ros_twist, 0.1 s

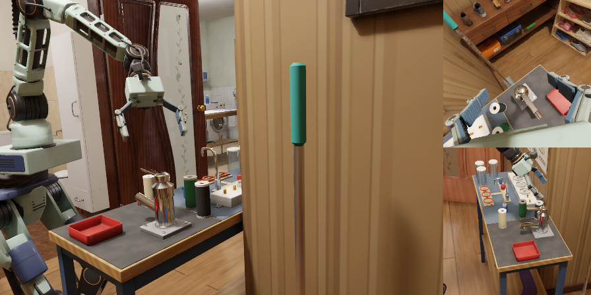R 619 -188 251, 42 -50 -75, -76 -65 1, 138. Camera 1028 -974 365, -28 94 -17, 96 28 -5

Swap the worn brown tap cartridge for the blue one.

twist: {linear: {x: 0.009, y: 0.003, z: -0.137}, angular: {x: 0.00, y: 0.01, z: 0.04}}
gripper: {position: 0.104}
